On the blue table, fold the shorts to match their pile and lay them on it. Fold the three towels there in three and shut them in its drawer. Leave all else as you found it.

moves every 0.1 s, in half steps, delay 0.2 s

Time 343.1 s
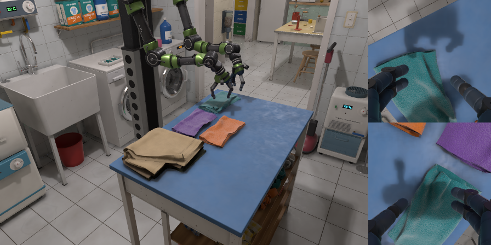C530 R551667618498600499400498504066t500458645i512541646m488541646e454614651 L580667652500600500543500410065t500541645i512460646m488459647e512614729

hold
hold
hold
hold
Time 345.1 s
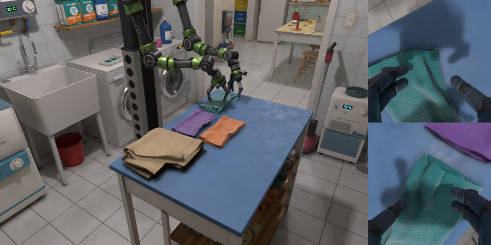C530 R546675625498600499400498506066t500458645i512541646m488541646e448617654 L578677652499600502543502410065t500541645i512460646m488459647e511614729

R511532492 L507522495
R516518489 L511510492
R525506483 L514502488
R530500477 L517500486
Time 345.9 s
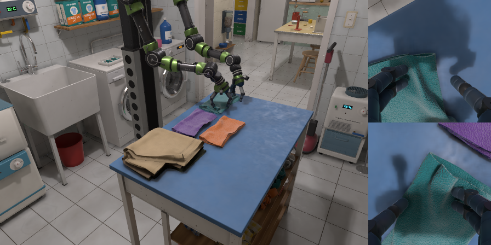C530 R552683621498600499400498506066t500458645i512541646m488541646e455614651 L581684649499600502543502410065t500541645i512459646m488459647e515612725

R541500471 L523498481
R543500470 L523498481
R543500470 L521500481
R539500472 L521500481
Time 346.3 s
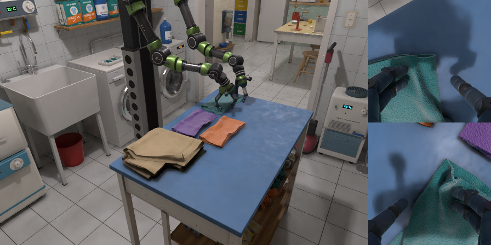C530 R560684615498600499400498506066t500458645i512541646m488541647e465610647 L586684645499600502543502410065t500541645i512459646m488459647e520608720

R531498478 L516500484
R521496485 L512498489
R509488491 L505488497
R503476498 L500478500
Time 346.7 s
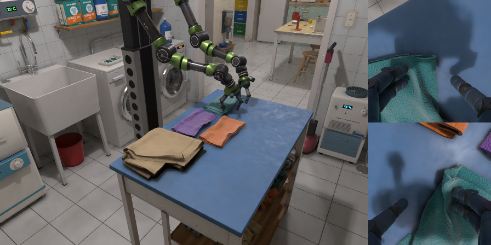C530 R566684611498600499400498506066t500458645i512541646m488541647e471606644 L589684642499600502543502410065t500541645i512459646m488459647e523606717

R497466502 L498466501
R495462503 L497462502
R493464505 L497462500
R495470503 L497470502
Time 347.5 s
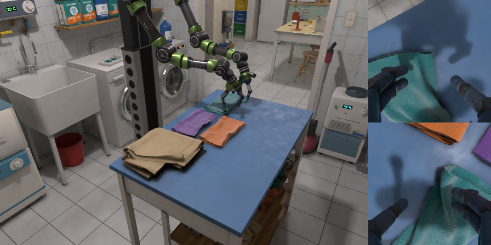C530 R567676610498600499400498506066t500458645i512541646m488541647e470606644 L590676642499600502543502410065t500541645i512459646m488459647e522606718

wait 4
R497498500
hold
hold
R494500502500500503500 L498504501503500500500i500501500m500501500
R490504502499502506500t500501500i500499500m500499500 L496508501507500503500
R483508504501502509500 L494516499511498505500t500495500i500504500m500504500
R481512504501502512500 L494522499513498505500t500497500m500503500
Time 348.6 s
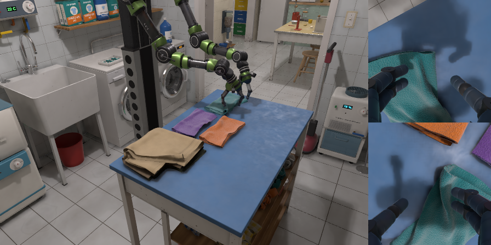C530 R566676610498600499400498506066t500458645i512541646m488541647e470606644 L590676642499600502543502410065t500541645i512459646m488459647e522606718

R482518503502502513500t500504500i500497500m500497500 L494526499515498507500t500495500i500504500m500504500
R487522502501502512500t500501500i500499500m500499500 L496528501513498505500t500488498i500510499m500510499
R491526501 L496526501t500501500i500500501m500501500
R496528501 L497526502t500504500i500498500m500498500
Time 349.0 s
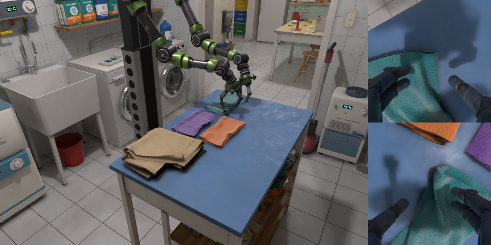C530 R564678611492600499401492507063t500459645i512540646m488540647e471606644 L589680642496600509544510411058t500538646i512463646m488462647e525603714

R497530502 L497522502501500502500
R497528502 L497518502i500498500
R497524502 L498514501
R498518501 L498510501
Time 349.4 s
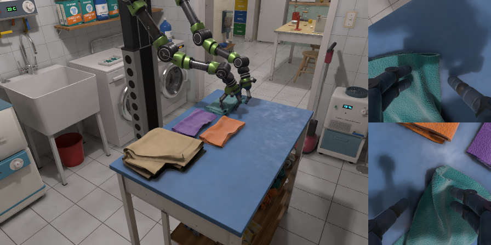C530 R563684611488599500401488508062t500460645i512539646m488539647e473604643 L589685642494599513544514411057t500538645i512464646m488464646e528600710

L498506501
hold
R497506500 Lt500501501
Rt500498500
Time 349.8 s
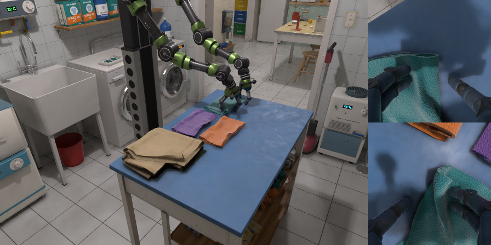C530 R563686611489599500401489508062t500461645i512540646m488540647e474604643 L589686641494599513544514411057t500537645i512463647m488463646e529599709

Lt500502501
Rt500497501
R496506501t500501500i500499500m500499500 L496506505t500499500i500501500m500501500
R494506502t500506500i500495500m500495500 L495506506t500494499i500505499m500505499
R492506503t500515498i500489499m500489499 L494504509t500486497i500511498m500511498
R490506502t500526494i500481497m500480497 L492504510t500476493i500519496m500519496
R488504504t500526493i500480496m500479496 L492500510t500477493i500520496m500519496
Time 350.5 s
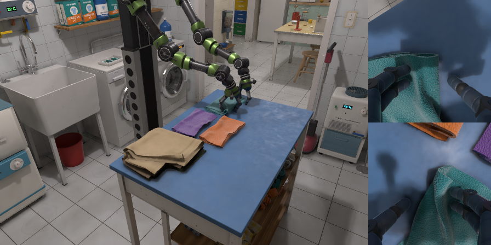C530 R563686611490599500401490508060t500461645i512539646m488539647e474604643 L589686641494599512544514411055t500536645i512463646m488463646e529599710

R490500502t500492502i500502501m500501501 L494500509t500508503i500498502m500499502
R490500502t500486505i500506503m500505502 L494500509t500509506i500495503m500495503
R488500501i500509503m500509503 L494500509t500505504i500498502m500497502
R487502502t500498502i500503502m500503502 L494500509t500502501i500499501m500498501
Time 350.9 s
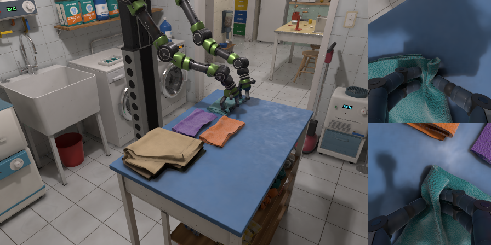C530 R562687611489599500401489508021t500484641i512522644m488522644e473605643 L588686643494599513544514411019t500516641i512480644m488479644e527600711

R487502502t500505500i500497500m500497500 L494500512t500497499i500502500m500502500
R485502503t500515496i500489497m500489497 Lt500492497i500506499m500506499
R487502502t500525490i500480494m500481494 L494500512t500486496i500510498m500511498
R488500501t500529486i500475492m500476492 L494500509t500480491i500516495m500516495
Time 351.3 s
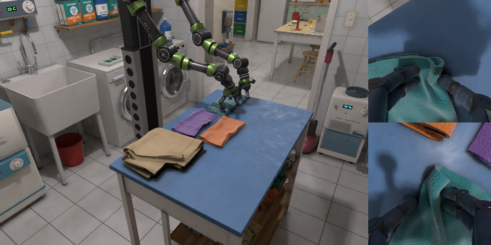C530 R561686611489599500401489508038t500472645i512528647m488527646e472606644 L588686643494599513544514411030t500523645i512477646m488476645e527601712

R491500501t500519491i500482494m500482494 L494500509t500481491i500517494m500517494
R490500502t500512495i500487496m500486496 L496500508t500485493i500515495m500514495
R490500502t500510498i500491498m500489498 L494500509t500488496i500512497m500510498
R488498501t500515494i500487495m500486495 L494498509t500483492i500516495m500514495
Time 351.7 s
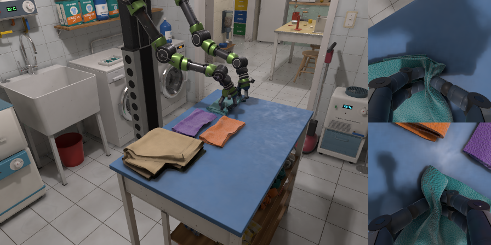C530 R559687611489599500401489508004t500492639i512512643m488513642e470607644 L587686645494599513544514411005t500509640i512487643m488487643e525603713

R488498501m500485494 L494498509t500481491i500516494m500515494
R488500501t500519490i500482492m500481492 L495498511t500479488i500518492m500518492
R490500502t500520489 L497500510t500478488i500519492
R490500502i500482492m500480492 L497500510m500518492
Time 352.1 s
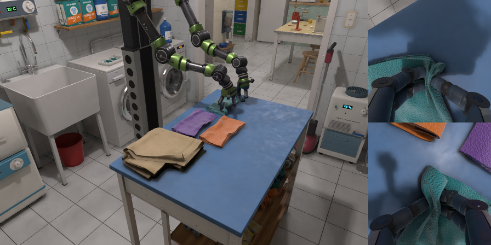C530 R558686611489599500401489508003t500492640i512512644m488513644e468608645 L586686646494599513544514411004t500509641i512488644m488489644e524604715

R491500501i500482492
R493500500m500480491 L497500507t500477487i500519491
Rt500521488i500481491
R494500499
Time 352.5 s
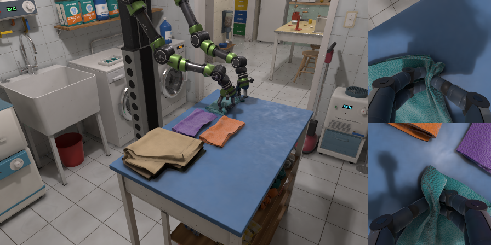C530 R557686612489599500401489508003t500491641i512511644m488512644e467608645 L586686647494599513544514411003t500510641i512489644m488490644e524605716

hold
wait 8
R496490501 L499490506497500500500
R494478502500500497500 L499480508494500499500
R492462503503498493500 L496464512492502499500
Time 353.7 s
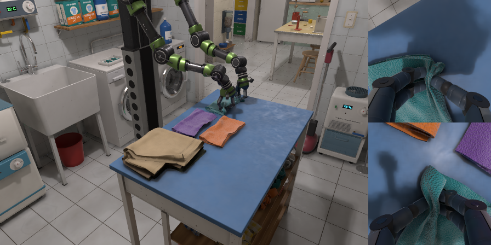C530 R556686612489599500401489508003t500491641i512511644m488512644e467608645 L586686647494599513544514411003t500510641i512489644m488490644e524605716

R489448505503498490500 L493452515487502499500m500518492
R486438508501496492500 L488440518486504498500
R482432510499496491500 L485432520487504495500i500520491
R479430515497494492500t500522488 L480430524490504492500
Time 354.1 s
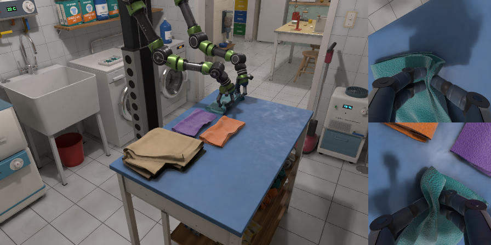C530 R555679613493600501401493507003t500491641i512511644m488512644e462611647 L585679648494600507543508410003t500510641i512489644m488490644e520609721

R475428517497494492500 L477430526493504493500
R470430521497494492500 L473430528494504492500
R469432522495496493500m500480491 L470430531494506492500t500476486
R466434524495496493500 L466432531496506491500
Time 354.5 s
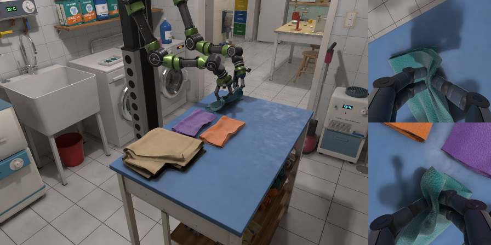C530 R553669615497600500400497504003t500491641i512511644m488512644e458613649 L582669651498600502541502409003t500510642i512489644m488490644e515612726

R464436525495494493500 L462432534496506491500
R461438528495494493500 L462434534496506491500
R461440528495494493500 L461434535494506492500
R461440528495494493500i500481491 L461438535495506493500
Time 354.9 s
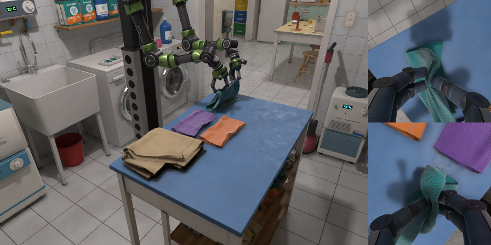C530 R548659619501600497400501502003t500491641i512511644m488511644e451616652 L576658655503600498538497408003t500510642i512489644m488491644e508615733

R461442528494494495500 L462438536495506493500
R461444528494494495500 L462440536497506492500
R459446529494494495500t500523487 L461440535497506492500
R457446530495494493500 L458442537497506492500
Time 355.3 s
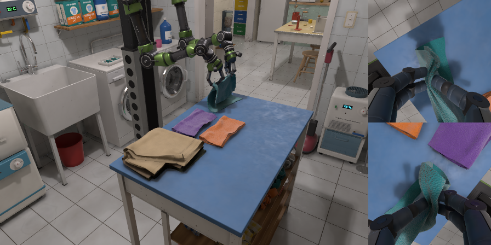C530 R542649624505600494400505498003t500491641i512511644m488511644e444618655 L570648660507600495535493407003t500510642i512489644m488491644e502618738

R456446531495494493500 L458442537497506492500
R454448532495492493500 L457444540497506492500
R454448532494492495500 L455444541497506492500
R452450533494492495500 L454444539497506492500
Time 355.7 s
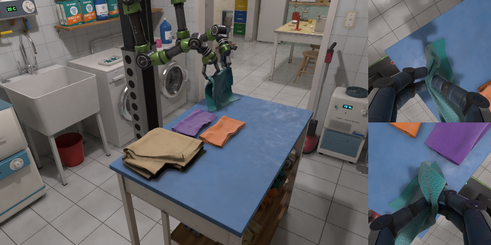C530 R536641629509599492401509495003t500491641i512511644m488511644e438619658 L563639666511599493532490406003t500510642i512489644m488491644e497619743

R452452533494494495500 L453448540497506492500t500475486
R454456532495494496500 L456452538495506493500
R457462530497494495500 L459458536497506495500
R466470524 L467466530m500517492
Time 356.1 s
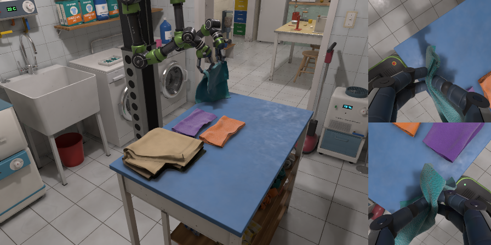C530 R529633634513599489401512491003t500490641i512510644m488511644e431620660 L556630672515598490528486405003t500510642i512490644m488491644e492620749

R474478518498496497500 L474474523499504496500
R482486510 L486484515i500520491
Lm500517491
hold
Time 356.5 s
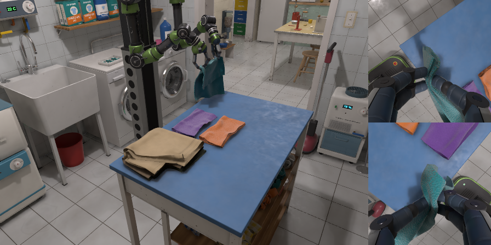C530 R523628639516598488402514488003t500490642i512510644m488511644e426620662 L550625676517598488525484405003t500511642i512490644m488491644e488620753

hold
Lt500474485
hold
hold
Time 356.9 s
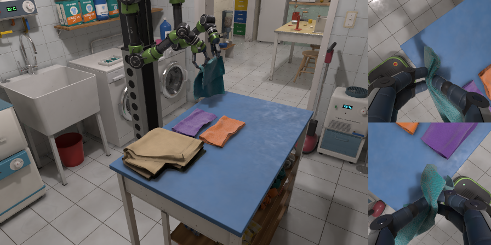C530 R523628639516598488402514488003t500490642i512510644m488511644e425620662 L550625676518598488525484405003t500511642i512490644m488492644e488620754

hold
hold
hold
hold
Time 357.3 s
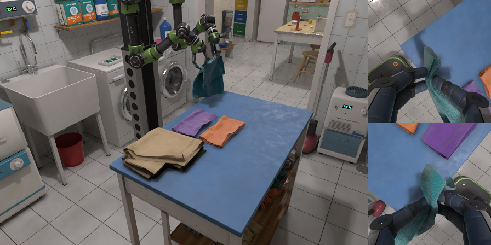C530 R523628639516598488402514488003t500490642i512510644m488511644e425620662 L550625676518598488525484405003t500511642i512490644m488492644e488620754

hold
hold
hold
hold
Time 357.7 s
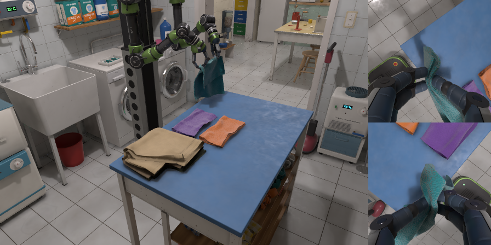C530 R523628639516598488402514488003t500490642i512510644m488511644e425620662 L550625676518598488525484405003t500511642i512490644m488492644e488620753

hold
hold
hold
hold
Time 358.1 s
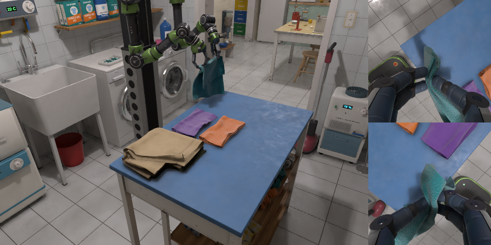C530 R523628639516598488402514488003t500490642i512510644m488511644e425620662 L550625676518598488525484405003t500511642i512490644m488492644e488620753

hold
hold
hold
hold
hold
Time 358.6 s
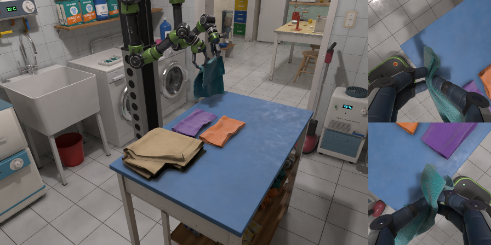C530 R523628639516598488402514488003t500490642i512510644m488511644e425620662 L550625676518598488525484405003t500511642i512490644m488492644e488620753

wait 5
R492498503500500503500 L496496508501502502500
R486496505502498506500 L489492512503502505500
R478494510504496509500 L482490520507504510500
R471494515508494514500 L477488523511504512500
R465494520510494518500 L472488527513504515500
R462494522511492519500 L467488530514506517500i500520490
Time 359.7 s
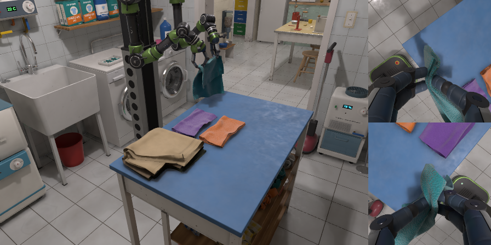C530 R522628640513599489401512487003t500490642i512510644m488511644e426620662 L548624677515598489525486404003t500511642i512490644m488492644e488620753

R459496521512492521500 L466490531514506517500
R457498523512492521500 L464492532515506519500
R456500521513490518500 L464496532514506517500
R456502521513490518500 L462498534513506518500
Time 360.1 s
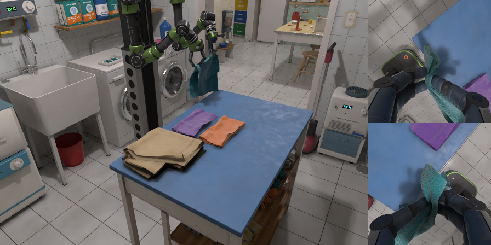C530 R515627644502600496401502484003t500490641i512511644m488511645e428620661 L542622682505600497522496403003t500511642i512490645m488492644e490620751

R456508521511488516500 L462502534511506516500
R456512521511488516500 L464504535511506516500
R459514519510490515500m500481490 L467508533510506515500
R461514515509490513500 L472508529509506513500
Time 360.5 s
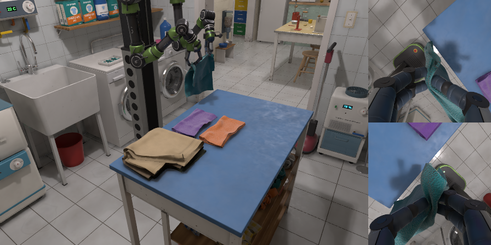C530 R510627648494600502402495479003t500490642i512511644m488511645e427620661 L537622686496600503520504402003t500511642i512489645m488492644e490620751

R468512510506492513500 L476508524508504511500
R475512506504494509500 L484506519507504507500
R482508503 L490504514
R487504499502498503500 L498500511504502502500
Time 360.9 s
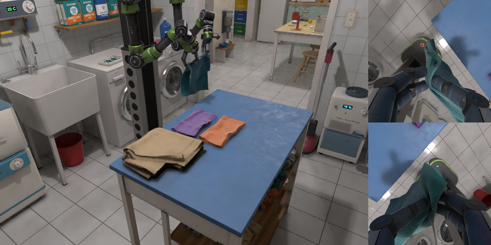C530 R504629651487599507404489473003t500490642i512511644m488510645e425620662 L531624690488599508516510402003t500511642i512489645m488492644e488620753

hold
L503498508
hold
R494502495
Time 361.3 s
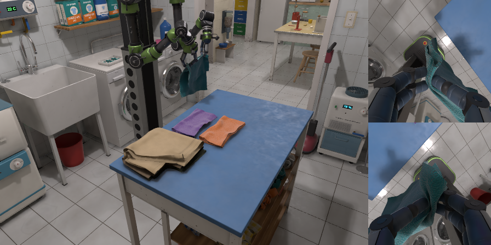C530 R503630652484598509405488472003t500490642i512511644m488510645e425620662 L530625691486599510515512402003t500511642i512489645m488492644e488620753

hold
hold
hold
hold
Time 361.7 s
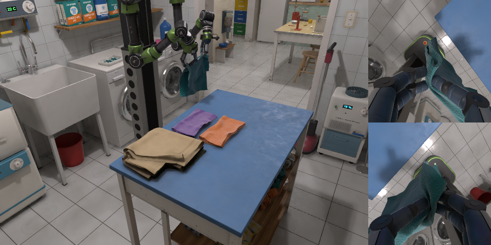C530 R503630652484598509405488472003t500490642i512511644m488510645e425620662 L530625691486599510515512402003t500511642i512489645m488492644e488620753

hold
hold
hold
hold
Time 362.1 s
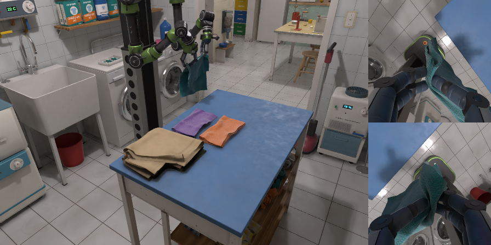C530 R503630652484598509405488472003t500490642i512511644m488510645e425620662 L530625691486599510515512402003t500511642i512489645m488492644e488620753

hold
hold
hold
hold
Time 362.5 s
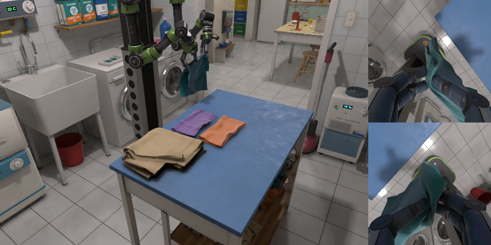C530 R503630652484598509405488472003t500490642i512511644m488510645e425620662 L530625691486599510515512402003t500511642i512489645m488492644e488620753

R494512495 L502508506
R493524493497500500500 L503522508500498497500
R494542492496502501500 L505538507500496497500
R496554491496504501500 L506552505499496496500
R499564488496506501500 L511560502499494496500
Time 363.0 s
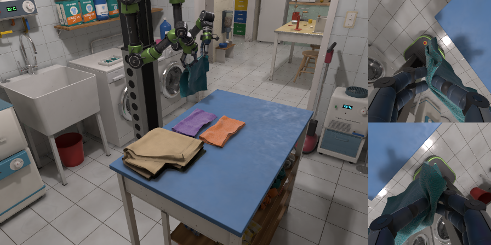C530 R503632652484598509405488472003t500490642i512511644m488510645e424620662 L530626691486599510516512402003t500511642i512489645m488492644e487620754

R504568485496506498500 L516566499499494496500
R507568483496506498500 L519564496499494496500
R511564480495506496500 L524562496499494496500
R517556476495508496500 L529556492500492493500
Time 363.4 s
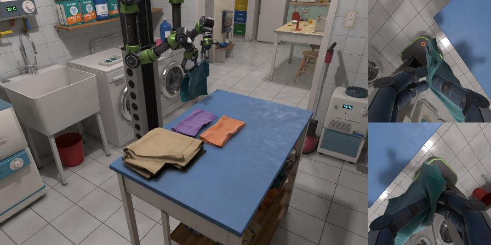C530 R504642651485599508404488476003t500490642i512511644m488510645e419619664 L531637690487599508520511403003t500511642i512489645m488492644e483619759

R522552472495510496500 L535550488500490493500
R532546465493512497500 L545546481500490493500
R540544460492512496500 L553542475497490492500
R548538454492510496500 L560536470497490492500
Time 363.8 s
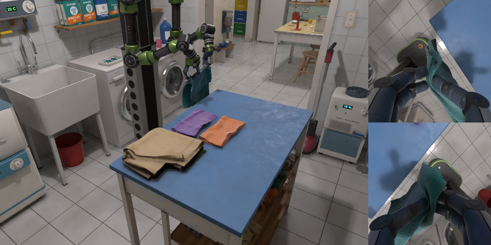C530 R508651648488599507403489481003t500490642i512511644m488510645e419619664 L535646687489599507524510404003t500511642i512489645m488492644e482619759

R550532453494510495500 L563530468497490492500
R552524452495510496500 L565522467498492494500
R550520453495510496500 L563518468498492494500
R550516453495510496500 L563512468498492494500
